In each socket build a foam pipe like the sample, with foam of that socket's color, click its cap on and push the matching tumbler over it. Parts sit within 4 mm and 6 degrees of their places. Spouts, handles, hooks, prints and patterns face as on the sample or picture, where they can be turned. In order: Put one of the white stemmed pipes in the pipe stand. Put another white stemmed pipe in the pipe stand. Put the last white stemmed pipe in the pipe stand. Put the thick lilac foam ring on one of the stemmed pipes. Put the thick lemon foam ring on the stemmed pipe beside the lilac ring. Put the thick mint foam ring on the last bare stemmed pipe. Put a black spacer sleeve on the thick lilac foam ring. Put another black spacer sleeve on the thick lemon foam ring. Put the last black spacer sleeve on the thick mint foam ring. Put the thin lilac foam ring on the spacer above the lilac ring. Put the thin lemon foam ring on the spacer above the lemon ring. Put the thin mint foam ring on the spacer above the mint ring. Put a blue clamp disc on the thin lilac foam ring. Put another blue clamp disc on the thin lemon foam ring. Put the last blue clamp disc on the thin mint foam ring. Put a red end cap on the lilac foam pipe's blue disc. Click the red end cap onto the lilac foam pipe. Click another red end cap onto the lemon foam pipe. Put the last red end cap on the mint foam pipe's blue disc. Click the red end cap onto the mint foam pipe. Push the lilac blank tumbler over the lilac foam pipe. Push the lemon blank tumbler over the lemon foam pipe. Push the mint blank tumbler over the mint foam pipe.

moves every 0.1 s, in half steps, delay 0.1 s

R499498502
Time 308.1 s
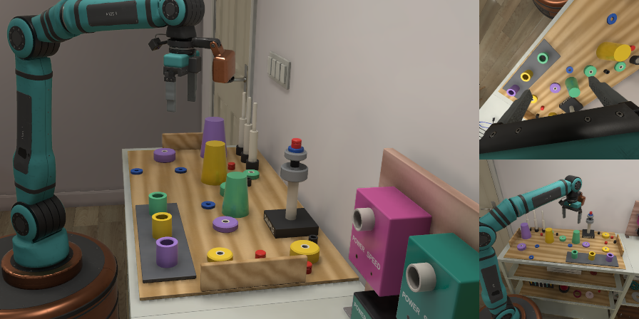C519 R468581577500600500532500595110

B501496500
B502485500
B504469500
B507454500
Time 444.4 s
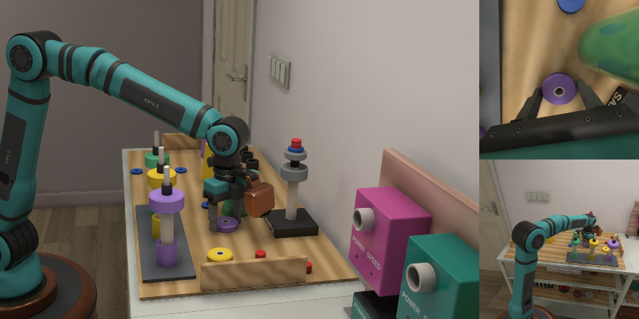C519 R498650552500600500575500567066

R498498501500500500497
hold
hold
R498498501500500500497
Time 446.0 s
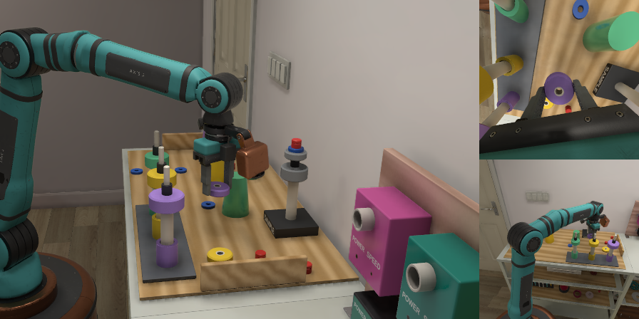C519 R492621542500600500575500567053

R450394424
R449396421
R449400419498500501497
R446404417498500501496
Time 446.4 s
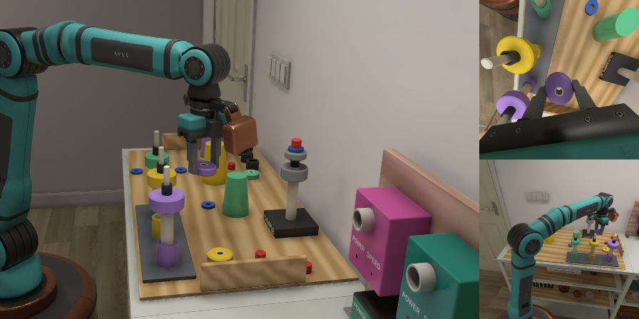C519 R484603530500600500575500567051

R445408413500500500508
R443416412
R442446410500500500508
R443480414
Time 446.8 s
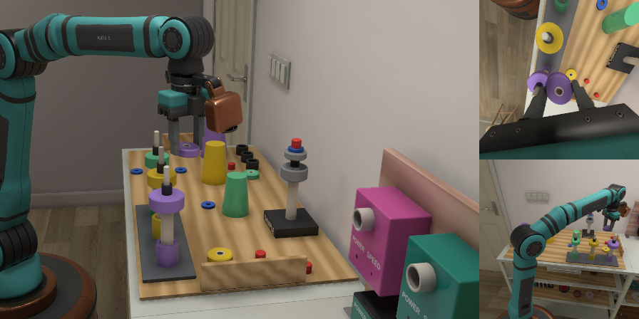C519 R476588516500600501575499567048

R458516437
R475534463
R491530488
hold
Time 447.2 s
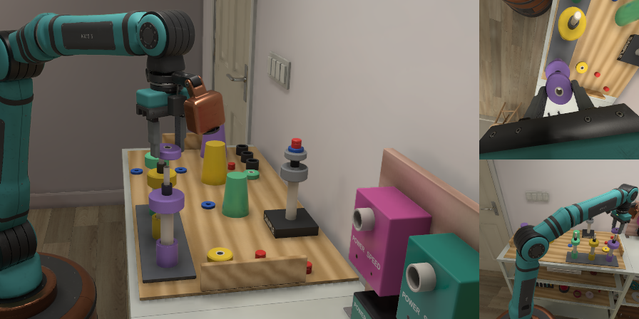C519 R468588504500600501575499567047

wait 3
R499498502
R499498504
hold
hold
R499504502
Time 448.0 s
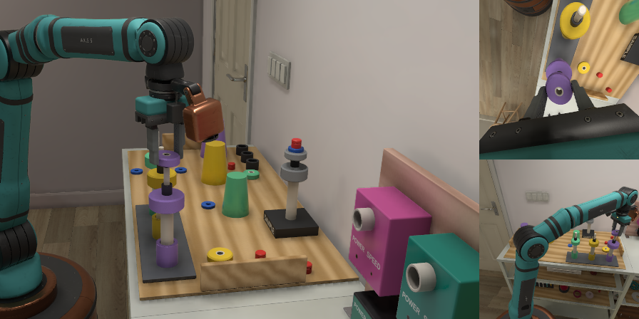C519 R468591504500600500575500567047

R499508502
R499512502
R499510502
R499506502
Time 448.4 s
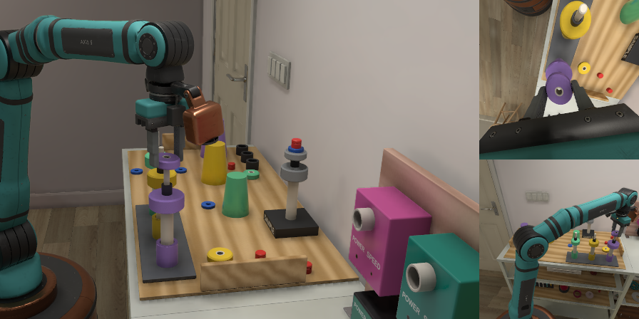C519 R468592504500600500575500567047

R499504502
R499504502
R499508502
R499510502500500500508
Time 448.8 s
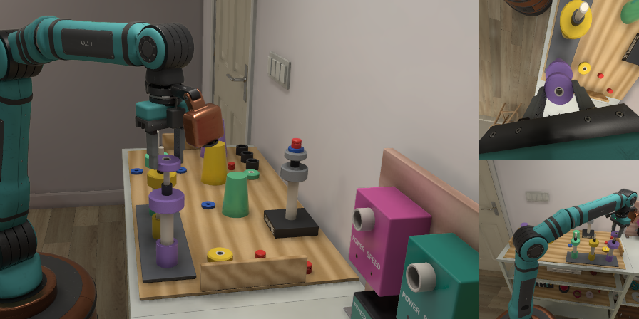C519 R468593504500600500575500567049

R499512502500500500508
R499508502500500500508
R499500502500500500508
R499498502500500500508
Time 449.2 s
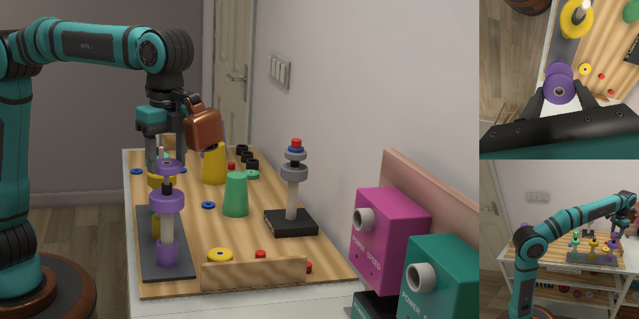C519 R468595504500600500575500567058

R499498502500500500508
R499498502500500500508
R499496504498500501508
R499496504498500501508
R499496504500500500508
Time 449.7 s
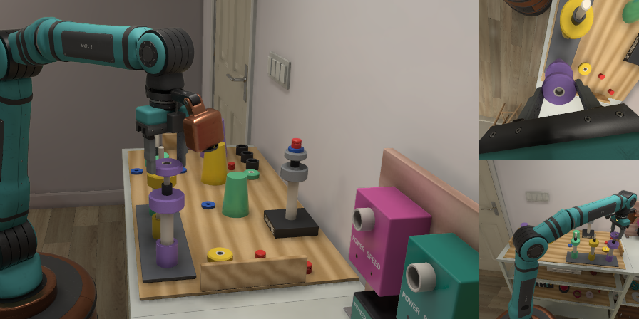C519 R468595503500600500575500567061

hold
R498498501499500498508
hold
hold
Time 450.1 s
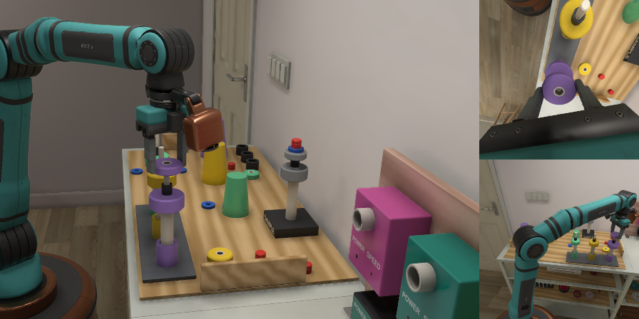C519 R468595504500600500575500567062

R499496502500500500508
hold
hold
R499508502
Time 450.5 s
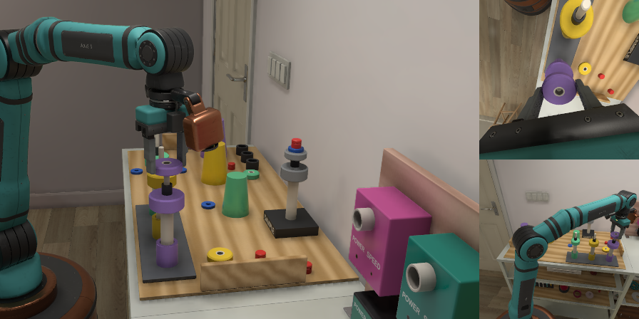C519 R468595504500600500575500567062

R499520502
R497530503
R499532502
R497526503
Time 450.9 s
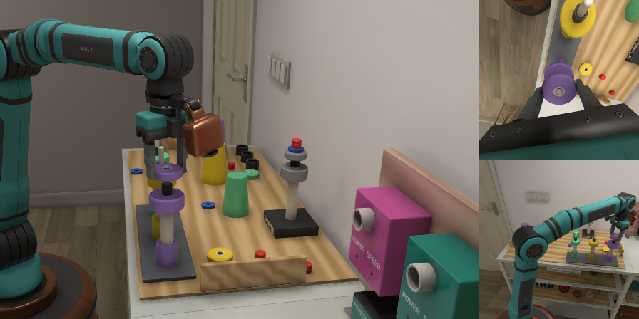C519 R468598503500600500575500567062

R499518502
R499508502
R499502502500500500513
hold
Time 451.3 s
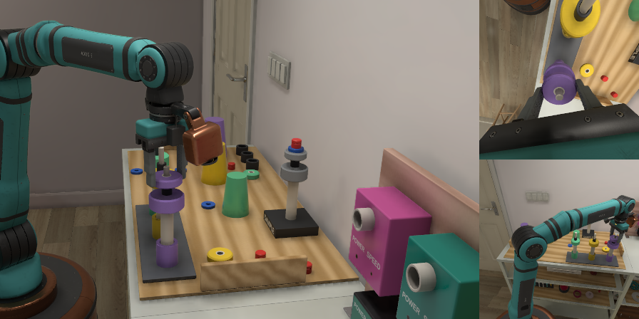C519 R468602503500600500575500567063

hold
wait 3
R499476502
R501450504
R515420508498492501500
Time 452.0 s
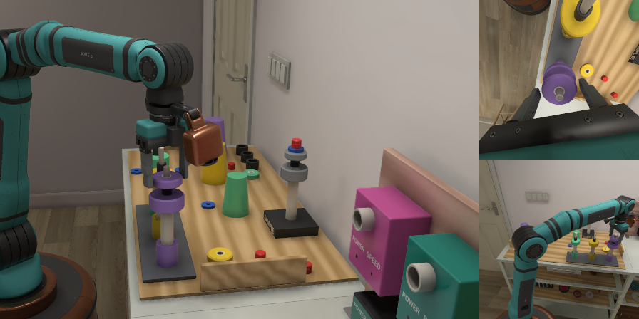C519 R468602503500600500575500567075

R533406514498484501494
R566424523500476500500
R594458532500472500500
R608506537500470500500
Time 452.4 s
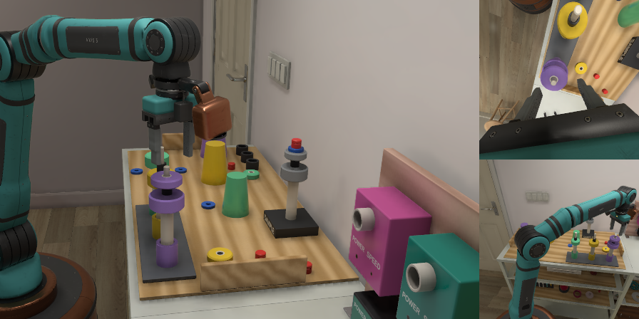C519 R472589505500600500570500571069

R606546537500468500500
R585580531500468500500
R564604522502468499500
R544620515501470498500
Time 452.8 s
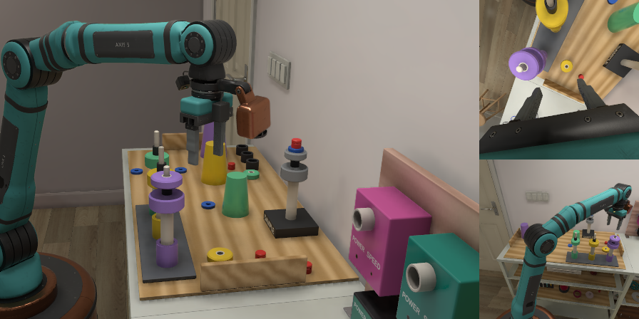C519 R489593510499600500557501582069

R528628511499470498500
R517632508499470498500
R508630508500470500500
R504630505500478500500
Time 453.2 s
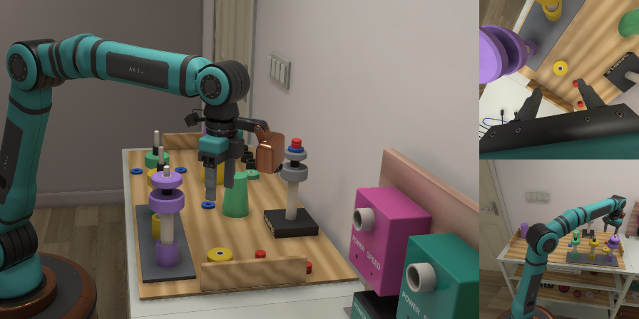C519 R495611512500600500544500590069

R501624504500486500500
R499602502
R499576502
R498544501
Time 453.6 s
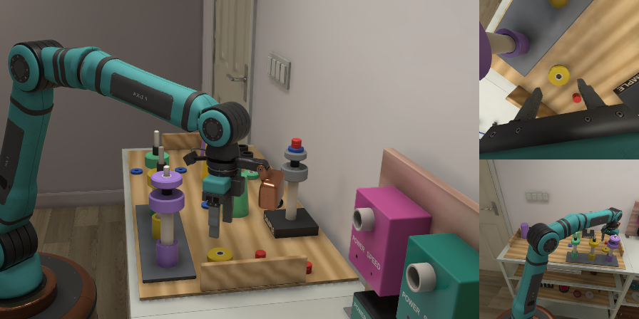C519 R496632512499600500532500595069

hold
hold
hold
hold
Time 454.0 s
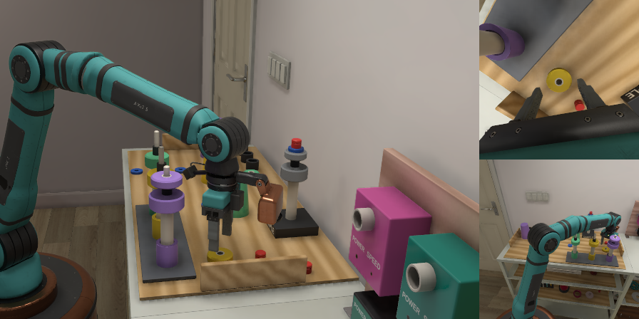C519 R496640512500600500532500595069

R499516502
R499534502
R499550502
R501550502500498500497
R501538502
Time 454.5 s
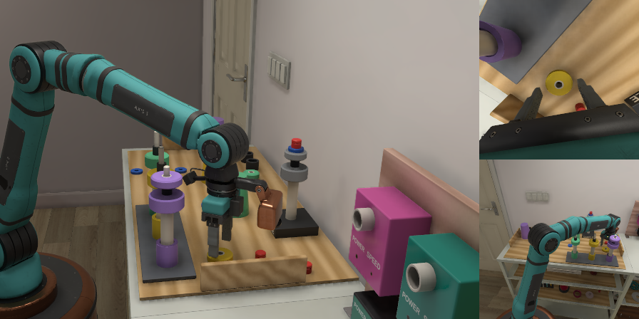C519 R496644512500600500532500595069

R499524502
R499510502499500498497
hold
R498500501499500498497
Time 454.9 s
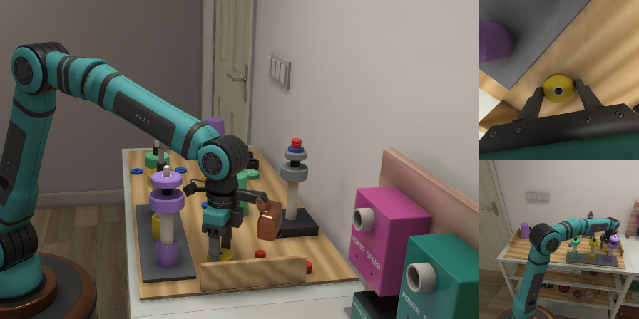C519 R496650512500600500531500595063

R498498501500500500500
R498498501500500500497
hold
R499498502500500500497
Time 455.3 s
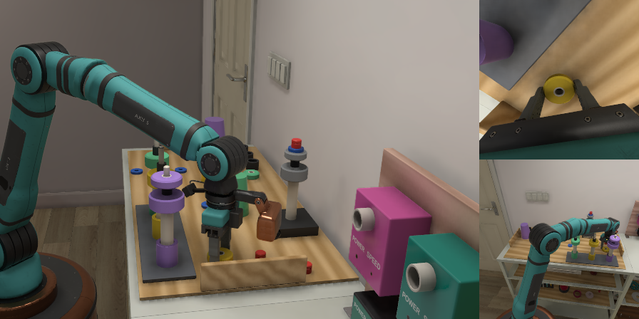C519 R496650512500600500531500595057

hold
hold
R501498502500500500497
hold
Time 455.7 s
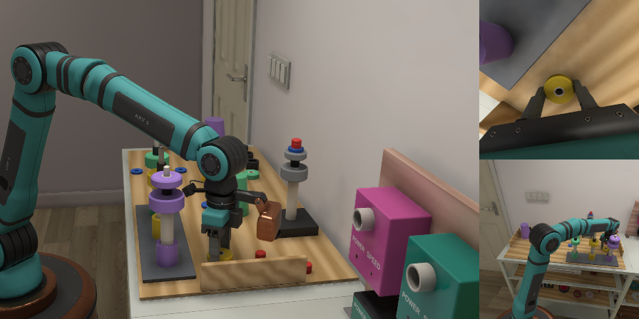C519 R496650512500600500531500595054

hold
R499498502500500500497
R499494502
R499474502500498500500
R497446503500494500500
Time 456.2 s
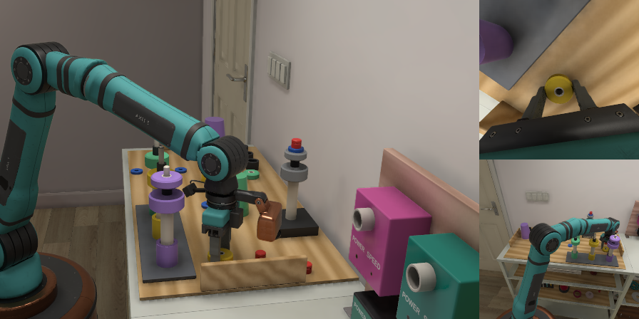C519 R496650512500600500531500595052

R493408504500488500497
R486380508500482500496
R479364514500478500500
R470360521498476501500
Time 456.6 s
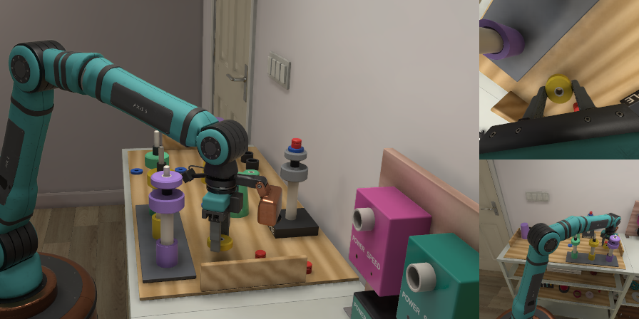C519 R495639513500600500526500596049

R461362525498476501500
R453366532500476500497
R444370536500476500496
R436374540500476500508
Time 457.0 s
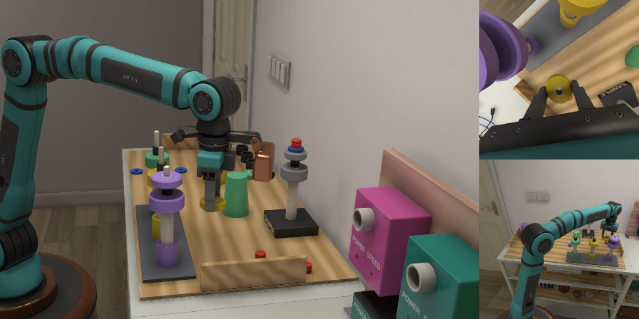C519 R490617516500600500513500599047

R429380544500476500500
R424384548500476500508
R419390551500476500500
R415400554500476500500
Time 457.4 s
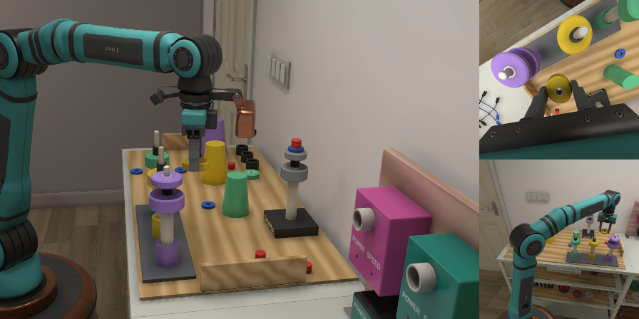C519 R481600522500600500501500600045

R412434557501476502500
R413472555501478502500
R434512541501482502500
R461534525500486500500
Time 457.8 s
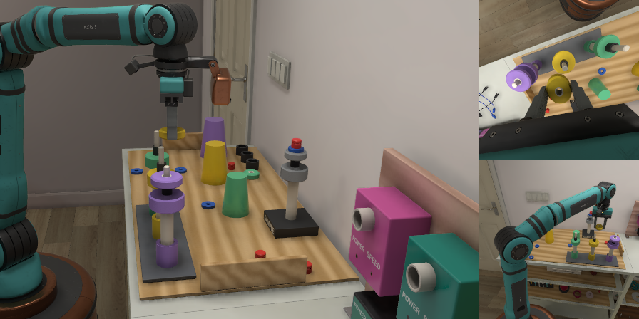C519 R466585531500600500486501599044

R484534511
hold
hold
hold
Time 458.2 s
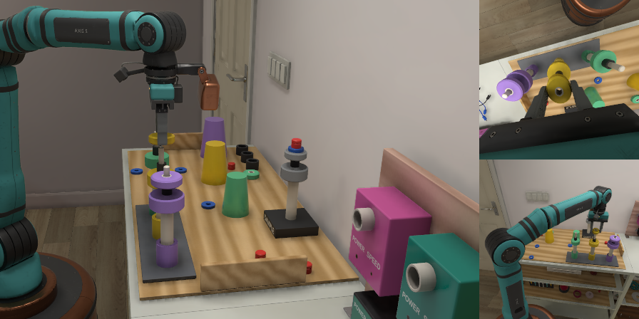C519 R461590534500600500480500598044

hold
hold
R498504501
R498508501
R499512502
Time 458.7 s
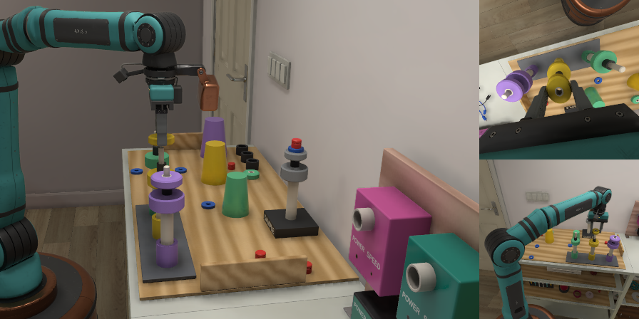C519 R461591534500600500480500598044

R499510502
R499506502
R498504501
R498504501
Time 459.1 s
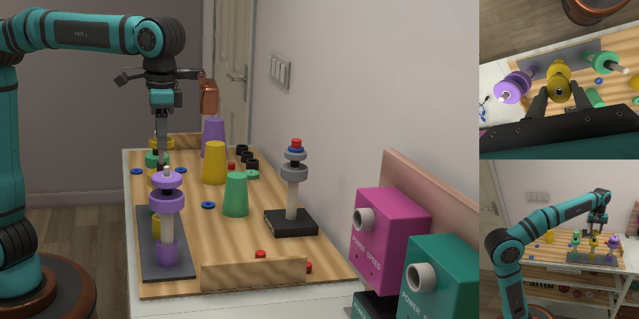C519 R461593534500600500480500598044

R498506501
R499510502
R499512502
R499512502500500500508
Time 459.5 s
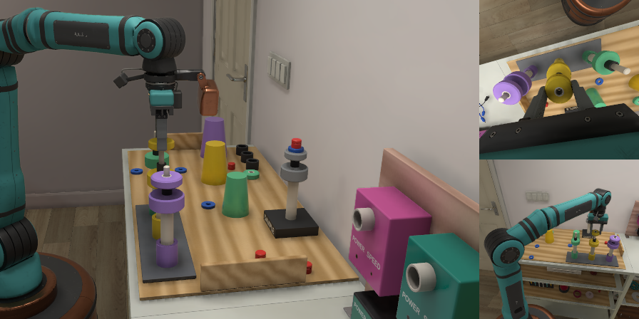C519 R461593534500600499480501598048

R499506502500500500508
R498498501500500500508
R498496501500500500508
R498498501500500500508
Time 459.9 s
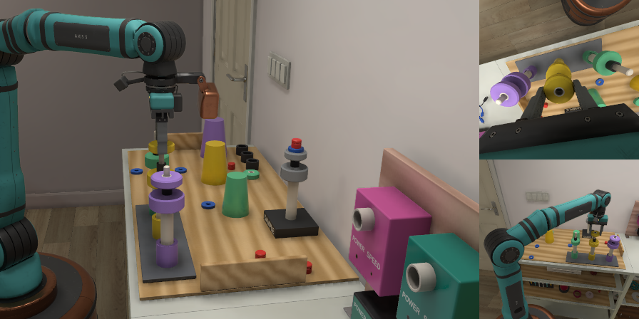C519 R461595534500600500480500598054

R499498502500500500508
R499498502500500500508
R499498502500500500508
hold
R498498501500500500508
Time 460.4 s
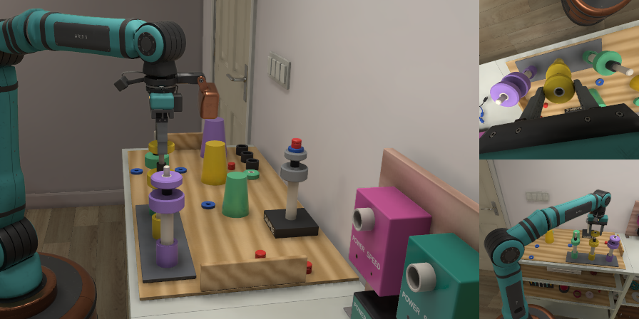C519 R461595534500600500480500598056

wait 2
R499496502500500500508
R499498502
R499508502
R498520501
R498530501
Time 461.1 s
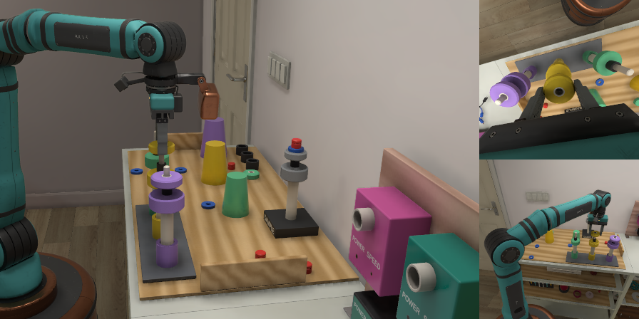C519 R461596534500600500480500598057

R498532501
R496526501
R496518501
R498508501
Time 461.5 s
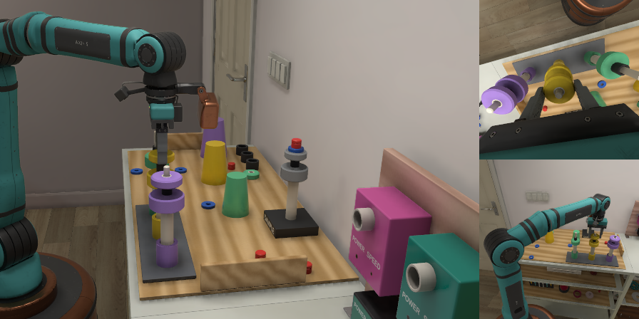C519 R461600534500600500480500598057

R499502502499500498512
R499500502
hold
hold
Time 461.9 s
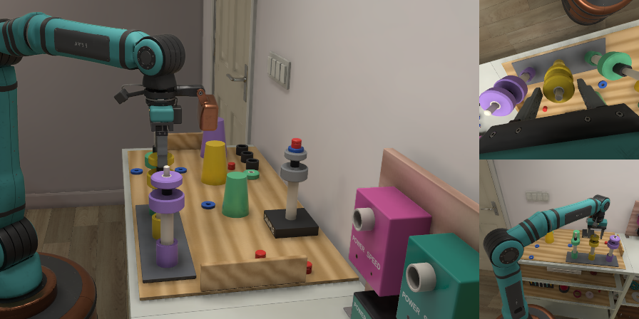C519 R461602534500600500480500598069

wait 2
R498472501
R501444504500498500500
R508414521500486500500
R520402542500470500494
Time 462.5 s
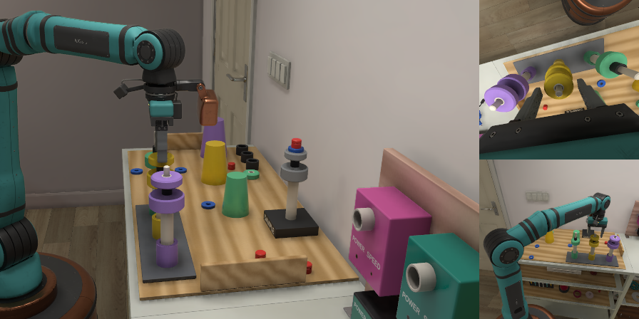C519 R461597534500600500479500598069

R535416573500458500500
R547438597500452500500
R556466615501450502500
R560484622501448502500
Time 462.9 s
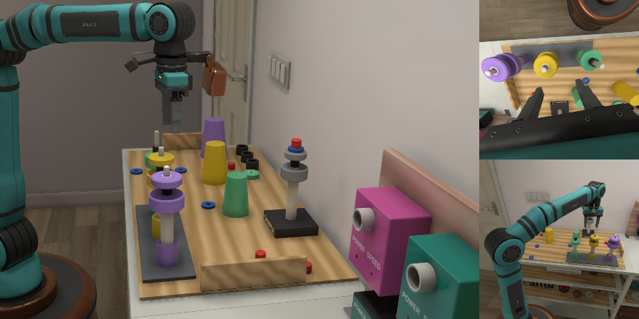C519 R466585543500600500461501592063

R561498624502448499500
R561506624502448499500
R559512625502450499500
R561516624502450499500
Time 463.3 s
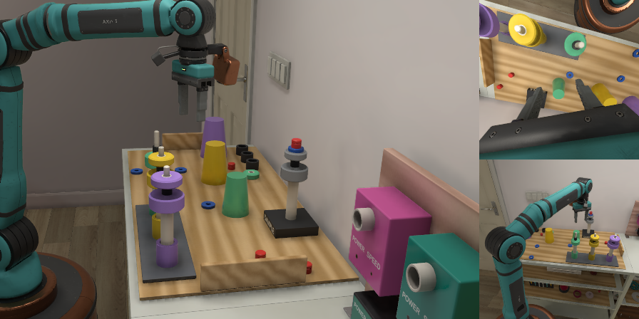C519 R477584565500600500434500575063

R561520624502450499500
R560522622502448499500
R560524622500448500500
R560528622500448500500
